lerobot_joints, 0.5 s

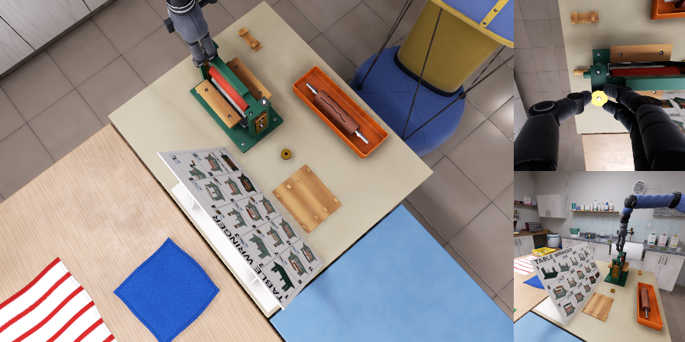R joints 132 51 -132 99 -79 23 57, 753 -465 202, 0 0 -100, 28 96 0, 17, tips 0 -24 176, 15 16 178, -15 16 178. Torso joints 641. Base. Camera 1065 19 1107, -18 -18 -97, -63 77 -3
{"j1.pos": 131.8, "j2.pos": 51.2, "j3.pos": -131.6, "j4.pos": 99.3, "j5.pos": -79.3, "j6.pos": 22.9, "j7.pos": 57.4, "grip.pos": 11, "thumb_x.pos": 0.0, "thumb_y.pos": -23.6, "thumb_z.pos": 176.0, "index_x.pos": 15.2, "index_y.pos": 15.7, "index_z.pos": 177.6, "middle_x.pos": -15.2, "middle_y.pos": 16.3, "middle_z.pos": 178.2, "t1.pos": 641.0, "forward.pos": 0.0, "left.pos": 0.0, "turn_left.pos": 0.0}

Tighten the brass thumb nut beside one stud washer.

{"j1.pos": 131.3, "j2.pos": 51.4, "j3.pos": -130.9, "j4.pos": 99.0, "j5.pos": -79.8, "j6.pos": 22.9, "j7.pos": 61.2, "grip.pos": 2, "thumb_x.pos": 0.0, "thumb_y.pos": 2.0, "thumb_z.pos": 165.1, "index_x.pos": 15.2, "index_y.pos": -2.0, "index_z.pos": 170.0, "middle_x.pos": -15.2, "middle_y.pos": -4.8, "middle_z.pos": 168.2, "t1.pos": 641.0, "forward.pos": 0.1, "left.pos": 0.0, "turn_left.pos": 0.0}
